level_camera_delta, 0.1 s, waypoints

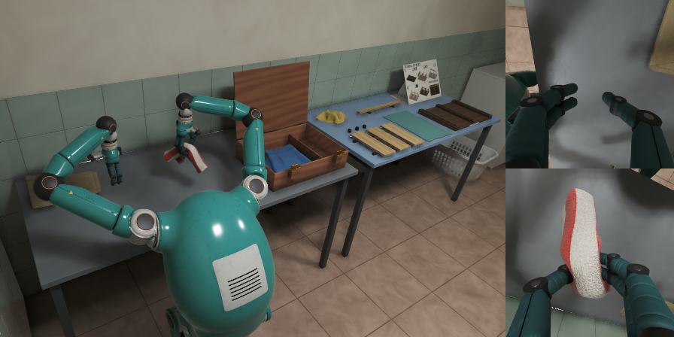R -227 909 1475, 0 100 2, -55 2 -84, 17, tips 0 -20 145, 12 14 146, -12 14 146. L -486 934 1266, -1 100 -1, -55 1 83, 36, tips 0 27 145, 12 -26 147, -12 -26 146. Base. Camera 1153, 4 55 83, 100 -8 0

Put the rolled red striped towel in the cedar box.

R506498503500509500486t500503499i500498498m500497499 L500501500500500500501t500500500i500499500m500500500 B500500500
